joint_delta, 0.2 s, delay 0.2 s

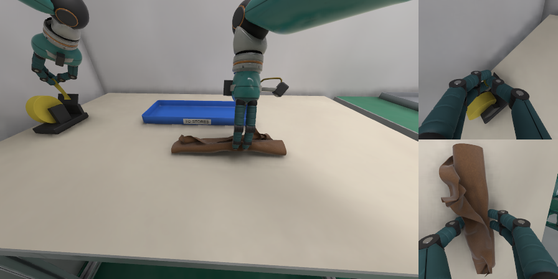R joints 99 1 -79 37 98 -95 -145, 459 89 34, -31 -11 -94, -89 -32 33, 40, tips 0 -50 145, 12 7 147, -12 9 148. L joints 101 95 -115 97 -120 85 3, 393 667 136, -12 76 -65, 85 -26 -46, 0, tips 0 4 146, 12 -3 147, -12 -4 148. Torso joints 459. Base. Head 26 34. Camera 186 38 223, 74 36 -56, 43 -90 0

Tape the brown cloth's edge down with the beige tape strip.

R500501500502500500502485t500528497i500481490m500480490 L501520501537478507530500t500491496i500506497m500508496 B500500500
